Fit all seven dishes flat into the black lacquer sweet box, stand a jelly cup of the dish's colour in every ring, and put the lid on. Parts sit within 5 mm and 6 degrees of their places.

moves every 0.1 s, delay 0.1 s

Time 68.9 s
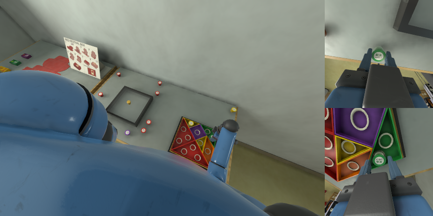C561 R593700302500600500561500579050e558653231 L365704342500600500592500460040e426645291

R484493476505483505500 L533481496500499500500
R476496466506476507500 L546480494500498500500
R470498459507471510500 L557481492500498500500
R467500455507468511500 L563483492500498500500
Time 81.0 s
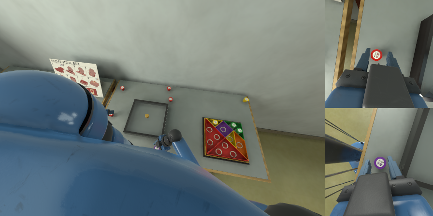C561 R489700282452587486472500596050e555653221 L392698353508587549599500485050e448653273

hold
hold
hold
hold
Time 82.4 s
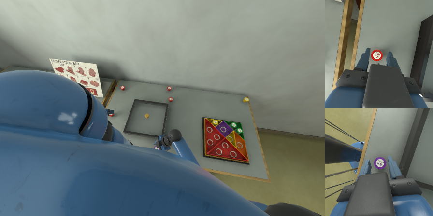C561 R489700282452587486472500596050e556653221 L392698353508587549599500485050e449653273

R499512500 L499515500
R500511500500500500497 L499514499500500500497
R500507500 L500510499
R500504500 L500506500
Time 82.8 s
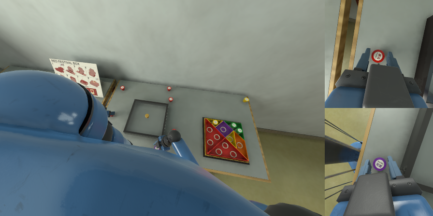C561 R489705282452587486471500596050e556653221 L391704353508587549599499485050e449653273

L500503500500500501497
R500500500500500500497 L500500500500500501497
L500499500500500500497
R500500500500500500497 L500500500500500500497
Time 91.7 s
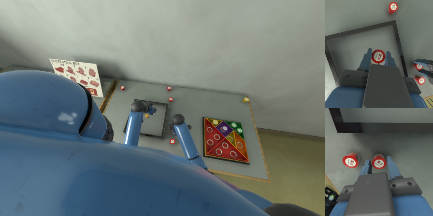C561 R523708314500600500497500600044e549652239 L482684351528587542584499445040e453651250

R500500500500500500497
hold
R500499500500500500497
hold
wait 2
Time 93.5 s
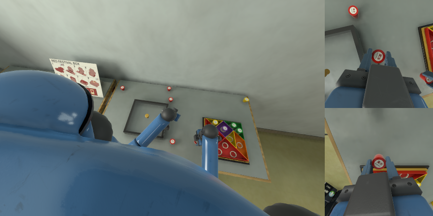C561 R564696292499600500497500600040e554653215 L527684338527587542583501445040e451653263

R560497467 L565505482
R560499467 L565506481
R560500467 L565507482
R559501468 L565508482
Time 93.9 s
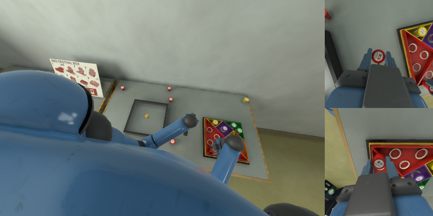C561 R590695277499600500497500600040e548652212 L556687330527587542584501445040e466652272

R551502472 L565509482
R540502478 L563509483500501500500
R526502486 L554509485
R514501494 L543509488
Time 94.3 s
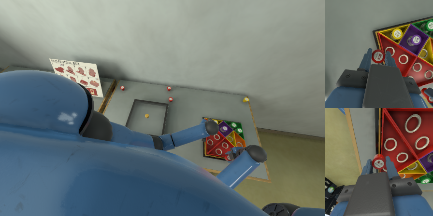C561 R610696266499600500497500600040e548653218 L584691323527587542583501445040e488647277

R505501498 L526508494
L512506498
L503503500
hold
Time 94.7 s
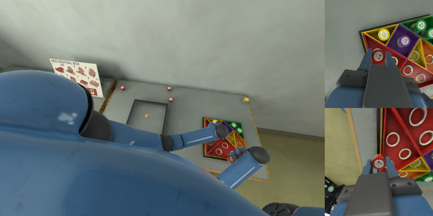C561 R612696265500600500497500600040e549653219 L594694320527587542583501444040e500641277

hold
hold
hold
L500506501
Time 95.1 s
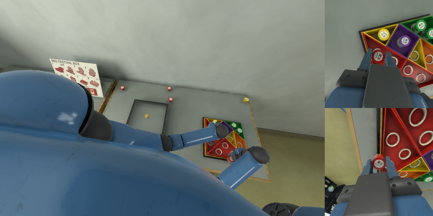C561 R612696265500600500497500600040e549653219 L594694320527587542583501444040e500641277

L500511501
L500513501500500499500
L501513501
L500512501
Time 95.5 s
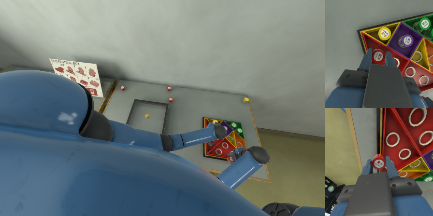C561 R612696265500600500497500600040e549653219 L594699320528586542583500444040e500641278

L500509501
L500506500
L500502500500499500511
L500501500
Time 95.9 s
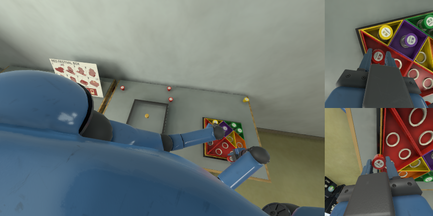C561 R612696265500600500497500600040e549653219 L594703320528586542583500444040e501641278

hold
hold
hold
hold
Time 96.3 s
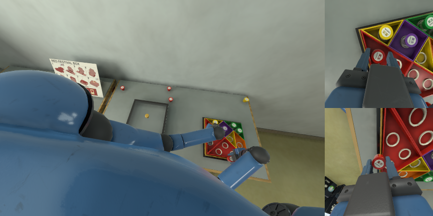C561 R612696265500600500497500600040e549653219 L595703321528586542584500445051e501640278

L500498500
L500492500
R499499501 L498485500
R494499507 L493485505
R487498514 L486488513
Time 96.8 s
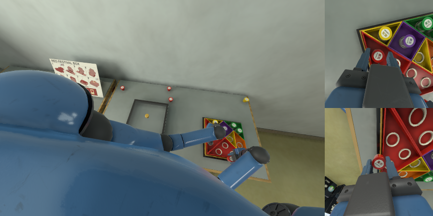C561 R612696265500600500497500600040e549653219 L594699321528586542584500445051e500641278

R479498523 L475492525
R475498529500501500500 L464495534500499500500
R481498523 L456498541500498500500
R490498512 L452499546500498500500
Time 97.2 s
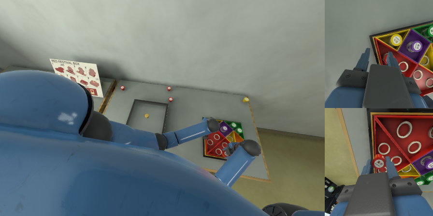C561 R604696275500600499497501600040e550653219 L584695331528586542584500445051e492645280

R496499504 L451501547500498500500
L452502546500498500500
L451503546
L451504547501498501500
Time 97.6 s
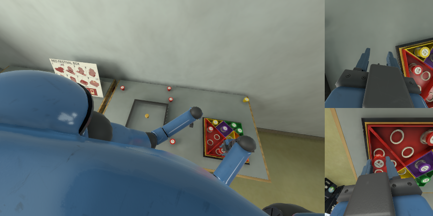C561 R602695278500600500498500600040e551653219 L562696351527587542585499448051e480649283

L451505547
L451505547500498500500
L451504547500498500500
L453504545500498500500
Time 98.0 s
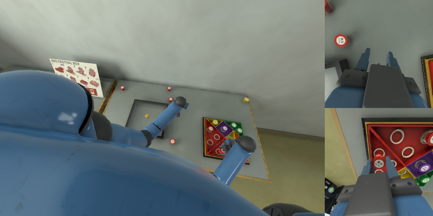C561 R602695278500600500498500600040e550653219 L541698372526587543586499450051e473650286

L459504538500498500500
L468504530
L480503519501499501500
L490502509
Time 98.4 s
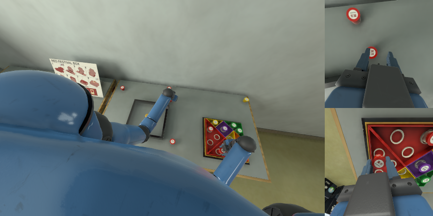C561 R602695278500600500498500600040e551653218 L523700389525587543587499451051e470648293

L497501503
hold
hold
hold
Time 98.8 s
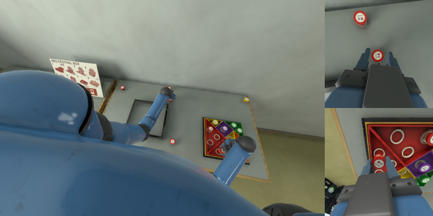C561 R602695278500600500498500600040e550653219 L520701391524587544588500452051e470648294

hold
R500505500 L500503500
R500511499 L500507500
R500514499 L500508500
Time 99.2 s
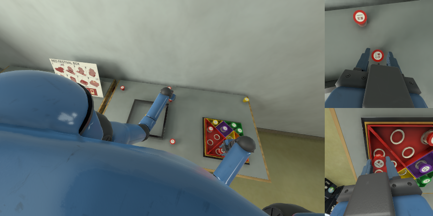C561 R602697278500600500498500600040e550653219 L520702391524587544588500452051e470648294

R500514500 L500508499
R500513500 L499507499
R500511500 L500506500500500500497
R500507500 L500504500
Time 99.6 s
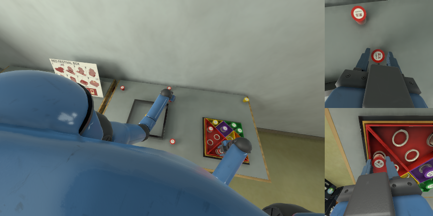C561 R602703278500600500498500600040e550653218 L520705391524587544588500452051e470648294

R500503500501499500510
L500500500
R500500500500500500500
L500500500500500500497
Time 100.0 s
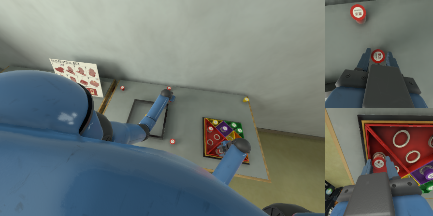C561 R602705278500600500497500600041e549653217 L520706391524587544588500452048e470648294

hold
L500499500500500500497
hold
L500500500500500500497
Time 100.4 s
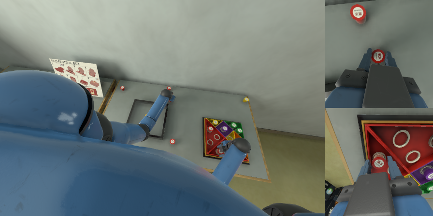C561 R602705278500600500497500600050e550653218 L520706391524587544588500452042e470648294

hold
L500500500500500500497
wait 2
R500498499
R499491499 L499496500
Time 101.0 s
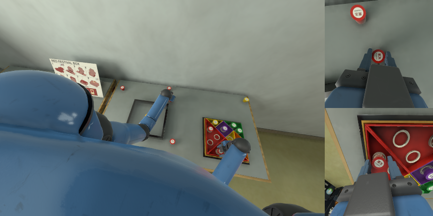C561 R602705278500600500497500600050e550653218 L520706391524587544588500452040e470648294

R500485499 L500493498
R506486493 L505490493500502500500
R513490485 L512488485500505500500
R520495475 L522487471500509500500
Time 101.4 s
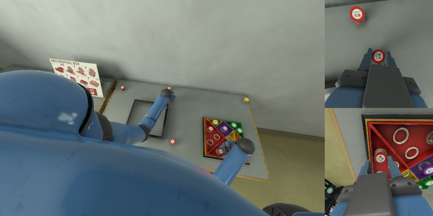C561 R604699275500600500497500600050e550653218 L521703389525587543587500450040e470648293

R524499470 L530488459500512500500
R518501477 L537488451500515499500
R510501488 L540489447500517499500
R504501495 L541491445500518500500
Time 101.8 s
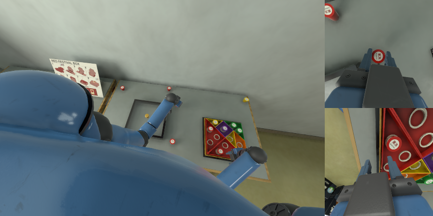C561 R612699265499600501497499600050e548653219 L535697371533586538575500434040e468650285

L542492445500518500500
R499500500 L542493445500517500500
L542494444499517500500
L542495443499518500500
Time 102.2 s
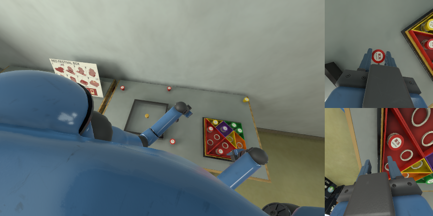C561 R612699265500600500497500600050e548653219 L554694346541587528556501417040e469652278

L542496443500518499500
L541498444500518499500
L541499444499518500500
L542499444499518500500
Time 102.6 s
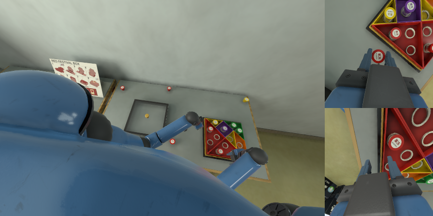C561 R612699265500600500497500600050e548653219 L572693321547587516531501405040e472651276

L541500445500517499500
L534501453500515499500
L527501463499512500500
L517501477499508500500
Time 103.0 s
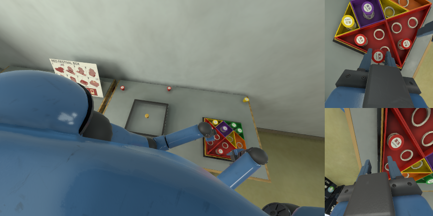C561 R612699265500600500497500600050e548653219 L588693299550587505508501400040e481649275

L508501488
L503500496
hold
hold
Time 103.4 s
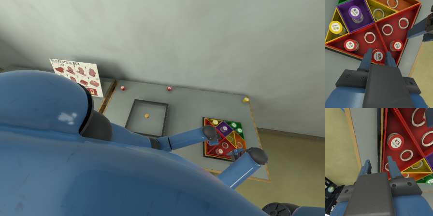C561 R612699265500600500497500600050e548653219 L591693294550587502503500400040e485648274

L500500500500501500500
hold
hold
L499506500
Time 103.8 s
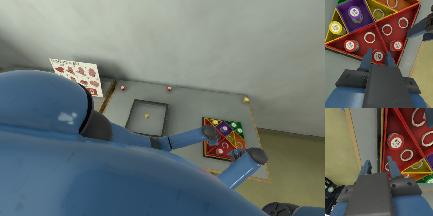C561 R612699265500600500497500600050e548653219 L591693295550587501502500400040e485648275

L499512500
L499515499
L500514499
L500512500
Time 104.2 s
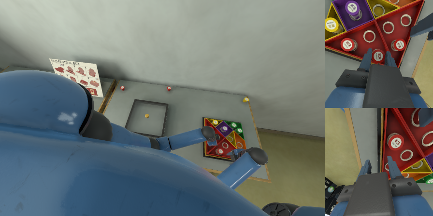C561 R612699265500600500497500600050e548653219 L591699294550587501502500400040e484648274

L500510500
L500507500
L500504500500500500511
L500501500
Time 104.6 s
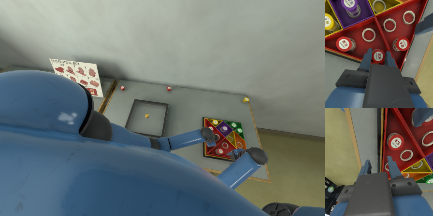C561 R612699265500600500497500600050e548653219 L591703294550587501502500400040e484648274

hold
hold
hold
hold
L500498500
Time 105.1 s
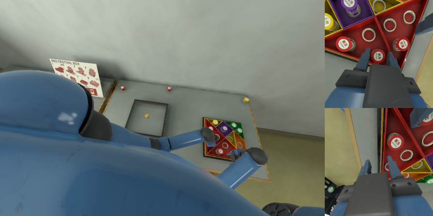C561 R612699265500600500497500600050e548653219 L591703294550587501502500400051e484648274

L500492500
L499485501
L495485507500498500500
R499500500 L490488517500496500500
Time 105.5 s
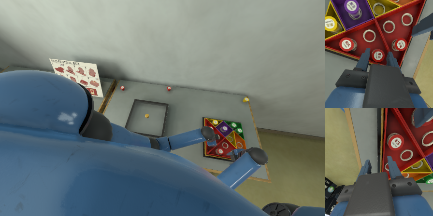C561 R612699265500600500497500600050e548653219 L591698295550586501503500400051e484648274

R492499503 L483491531500493500500
R482499506 L476494543500490500500
R468499511 L471496552500488500500
R456498515 L468498557500487500500
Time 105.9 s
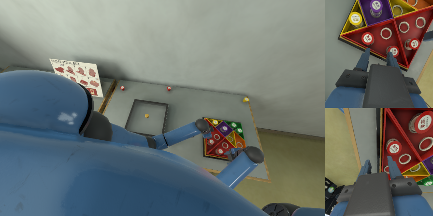C561 R607699266500600500497500600050e546653217 L582695310550587507515500401051e479650276

R446499518 L466499559501486500500
R440500519 L466501559501486500500
R438500520 L467501560500486500500
R438500521 L467502560500486500500
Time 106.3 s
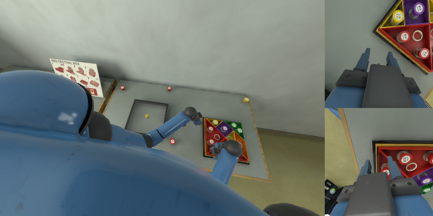C561 R583699274501600500497500600050e544651206 L568695336547586517535500406051e475650280

R438501521 L467503560501486501500
R438502521 L467504560501485501500
R437503521 L466503560500485500500
R437503521 L466503560500486500500
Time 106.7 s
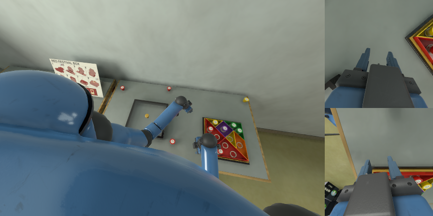C561 R555699283501600500497500600050e553651203 L552696363542586527555500416051e474649286

R437503521 L466503559501486500500
R439504521 L466503559501486501500
R447504518 L466503559500486501500
R458503514 L466503559500486500500
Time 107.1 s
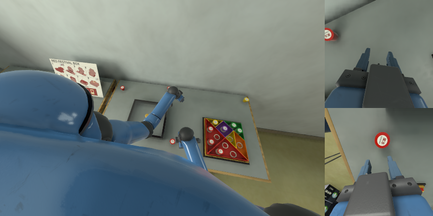C561 R529701292501600500497500600050e557653216 L537698389535587535571500429051e475646297

R473503509 L466503558500486500500
R486502505 L467502557501486500500
L472501549501488500500
L478501538500491501500
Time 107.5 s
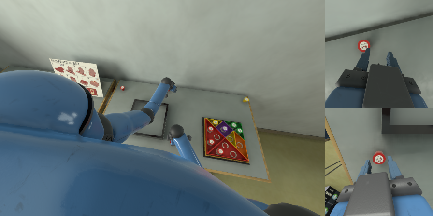C561 R519702295500600500497500600050e554653223 L522700414528586542584499446051e476638314

R500500500 L487501523500494501500
L494501511
L498501503
L500499501
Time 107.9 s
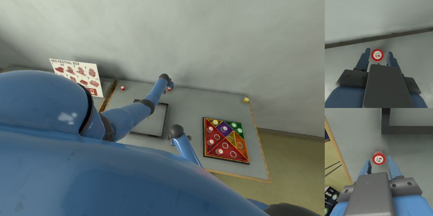C561 R519702295500600500497500600050e554653224 L517700423524587544588500452051e476630324

hold
hold
hold
R500505500 L500505500500499500500
R500510499 L500509500
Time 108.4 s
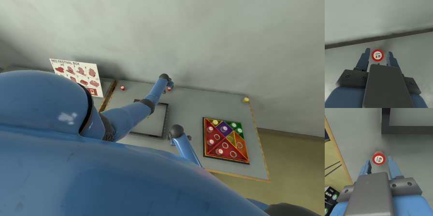C561 R519702295500600500497500600050e554653224 L517701423524587544588500452051e477630324

R500511499 L500511500
R500509500500501499497 L500510500500500500497
R500506500 L500507500
R500504500500500500500 L500504500
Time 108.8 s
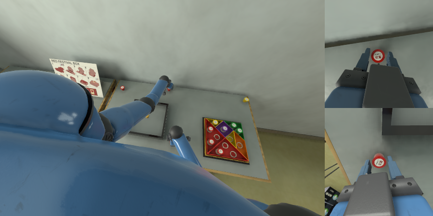C561 R519707295501600500498500600050e554653224 L517705423524587544588500453051e477628326

hold
R500500500500500500497 L500500500500500500497
hold
R500500500500500500497 L500500500500500500497
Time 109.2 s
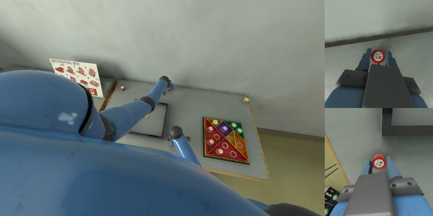C561 R519708295501600500498500600044e554653224 L517706423524587544588500453045e478628327

hold
R500499500500500500497 L500499500500500500497
hold
hold
